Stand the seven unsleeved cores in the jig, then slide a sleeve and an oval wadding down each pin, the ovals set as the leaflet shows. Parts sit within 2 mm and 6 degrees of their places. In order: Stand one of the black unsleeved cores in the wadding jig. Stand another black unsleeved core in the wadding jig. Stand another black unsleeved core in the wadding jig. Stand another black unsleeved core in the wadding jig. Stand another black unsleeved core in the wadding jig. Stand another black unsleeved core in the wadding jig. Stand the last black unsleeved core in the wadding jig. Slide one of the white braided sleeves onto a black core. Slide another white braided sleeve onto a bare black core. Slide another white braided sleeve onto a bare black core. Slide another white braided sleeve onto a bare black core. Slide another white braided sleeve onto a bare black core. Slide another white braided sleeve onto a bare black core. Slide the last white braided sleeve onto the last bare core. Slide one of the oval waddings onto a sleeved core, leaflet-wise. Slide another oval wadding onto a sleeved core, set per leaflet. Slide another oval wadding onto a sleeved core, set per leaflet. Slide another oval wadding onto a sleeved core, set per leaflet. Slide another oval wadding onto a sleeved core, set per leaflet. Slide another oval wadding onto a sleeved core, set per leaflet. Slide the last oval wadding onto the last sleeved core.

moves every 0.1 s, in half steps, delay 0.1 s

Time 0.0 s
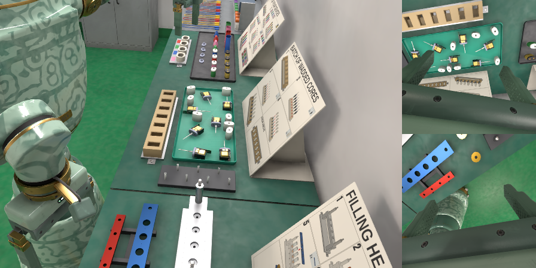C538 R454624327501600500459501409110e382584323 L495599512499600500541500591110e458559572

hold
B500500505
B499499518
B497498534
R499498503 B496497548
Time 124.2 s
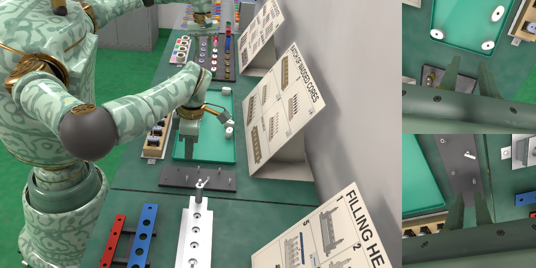C538 R502650413500600500494500400018e460590354 L511635543508599489400508498030e451593593

R500538496
R498516501
hold
hold
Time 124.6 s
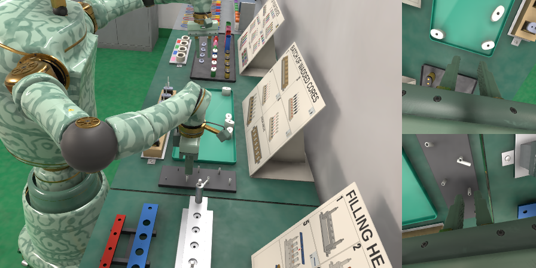C538 R503660411500600499494499400018e460594354 L511635543508599489400508498030e451593593

hold
R500508500
R501518497
R501528497
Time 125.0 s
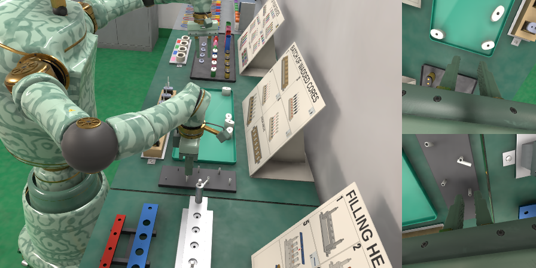C538 R503661411500600499494499400018e460595354 L511635543508599489400508498030e451593593

R500532500
R500528500500498500500
R500520500
R497510499
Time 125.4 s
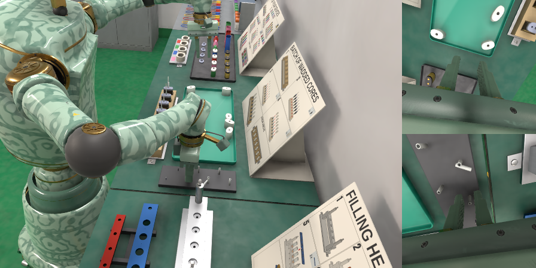C538 R503668411499600499495499400018e461598354 L511635543508599489400508498030e451593593

hold
hold
R498498501500500500489
hold
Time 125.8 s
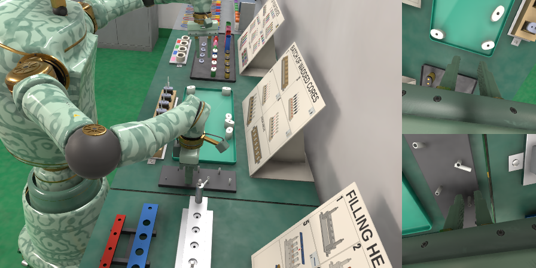C538 R503668411500600499495499400018e461598354 L511635543508599489400508498030e451593593

R500500500
R500500500500500500497
hold
hold
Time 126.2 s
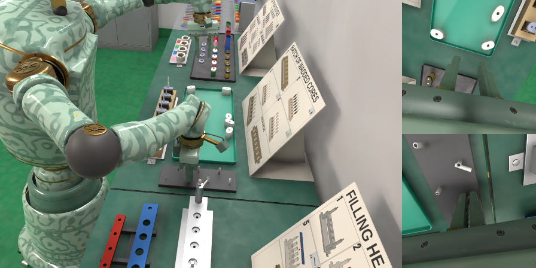C538 R503668411499600499495499400004e461598354 L511635543508599489400508498030e451593593

R500500500502500499509
hold
hold
hold
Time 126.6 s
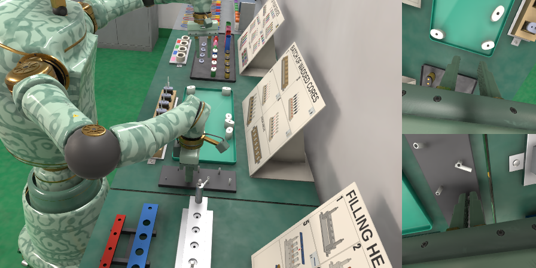C538 R503668411500600500495500400005e461598354 L511635543508599489400508498030e451593593

hold
R497492499
R497482499
R500478500
R500480500
hold
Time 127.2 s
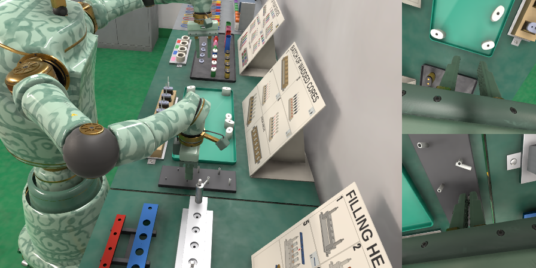C538 R503665411500600500495500400005e460597354 L511635543508599489400508498030e451593593

R498496501
hold
hold
R500486500
R500468500
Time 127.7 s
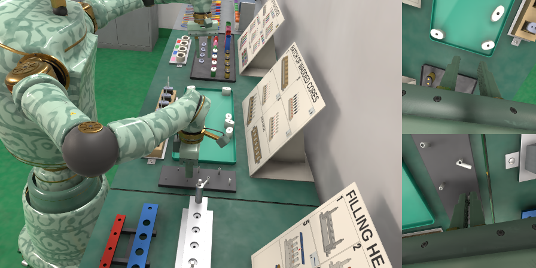C538 R503664411500600500495500400005e460597354 L511635543508599489400508498030e451593593

R499444503
R498422508
R494412526498500501500
R488418548
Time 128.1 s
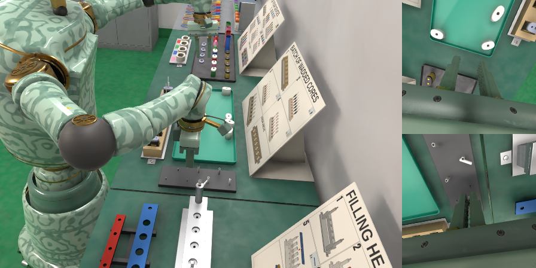C538 R503653412500600500495500400005e460592354 L511635543508599489400508498030e451593593

R482440571
R477464590
R475484599
R474496601
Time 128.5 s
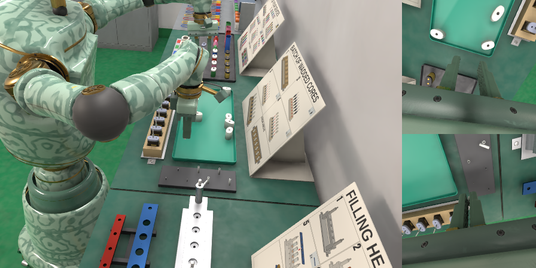C538 R499639427500600499495499400005e466582363 L511635543508599489400508498030e451593593

R474500601
R475500603
R475500603
R473500604502502499500
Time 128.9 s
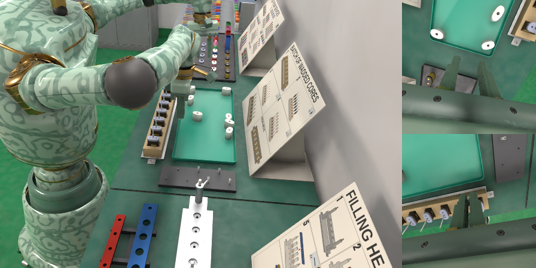C538 R494639449499600499495499400005e476576379 L511635543508599489400508498030e451593593

R473500604
R475500603502500499500
R475500603
R475500603
